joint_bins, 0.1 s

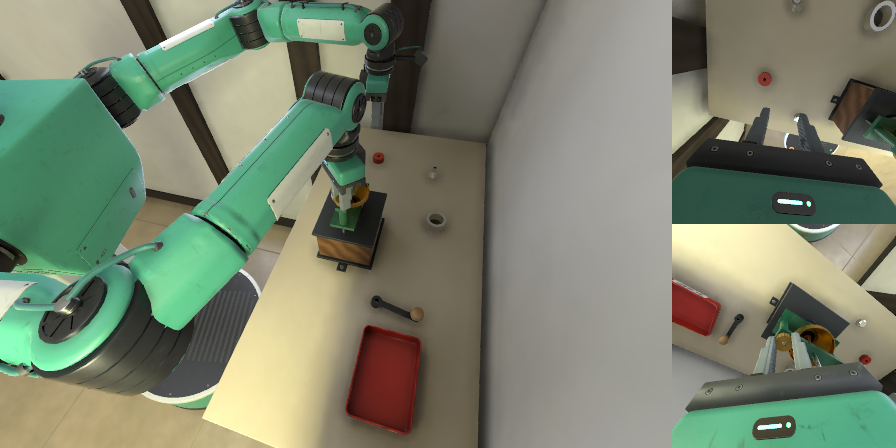R joints 103 10 -91 74 -78 94 -145, 643 21 1023, 0 0 -100, -48 87 0, 23. L joints 101 40 -94 69 97 -96 -158, 716 332 1000, -1 0 -100, -13 -99 1, 42. Torso joints 551. Base. Camera 688 -379 1474, -9 60 -80, 100 7 -6

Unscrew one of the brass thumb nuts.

129 128 126 128 130 127 163 86 128 128 128 128 128 128 128 97 128 128 128 128
